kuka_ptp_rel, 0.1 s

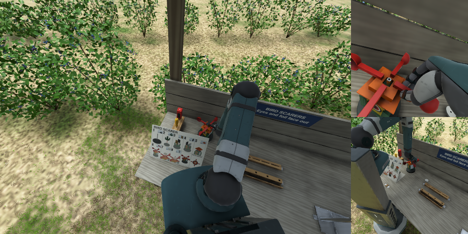R joints 32 63 116 -39 30, 500 -242 167, 26 18 -95, 57 -82 0, 7, tips 14 34 124, 20 57 125, 4 57 126. Torso joints 907. Base. Camera 13 160 1051, 59 -10 -80, -17 -98 0

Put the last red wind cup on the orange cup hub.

PTP_REL {A1 0.00, A2 0.04, A3 -0.06, A4 0.03, A5 0.00}
GRIP(0.0)
